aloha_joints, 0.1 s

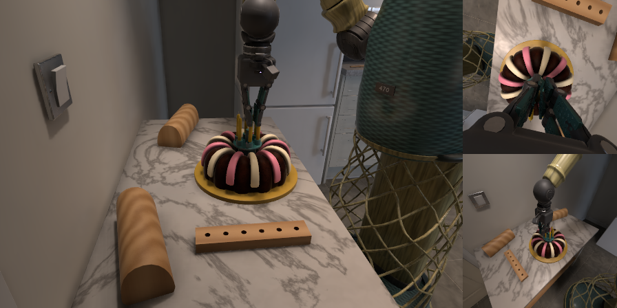R joints 143 20 35 121 -51 -48 -7, 605 -70 195, 1 -1 -100, 92 -39 1, 9. Torso joints 663. Base. Camera 1012 528 462, -44 -77 -46, -87 49 2
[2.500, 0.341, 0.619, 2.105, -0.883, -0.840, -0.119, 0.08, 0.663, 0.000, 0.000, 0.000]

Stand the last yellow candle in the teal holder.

[2.495, 0.336, 0.615, 2.106, -0.887, -0.832, -0.117, 0.07, 0.663, 0.000, 0.000, 0.000]
